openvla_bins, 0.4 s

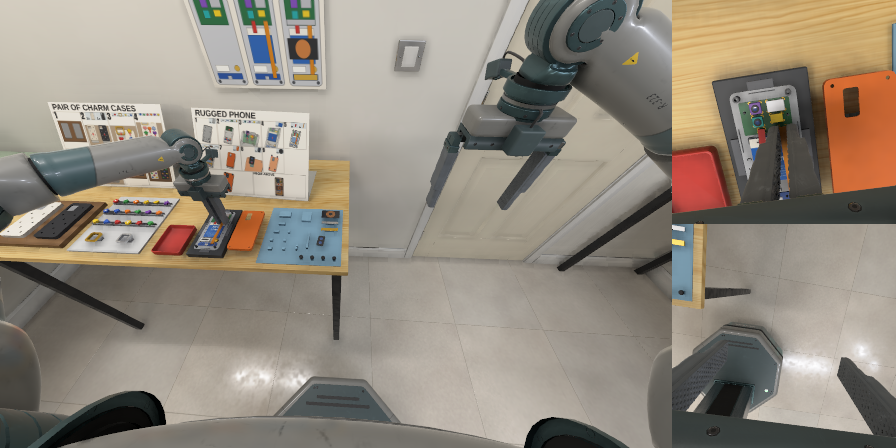R 255 -46 432, 0 66 75, 100 4 -3, 128. L -374 -14 734, 0 66 75, 100 4 -3, 8. Base. Camera 1382, 0 -66 -75

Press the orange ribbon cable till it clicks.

128 128 128 128 128 128 255 128 129 129 128 128 128 27 128 128 128
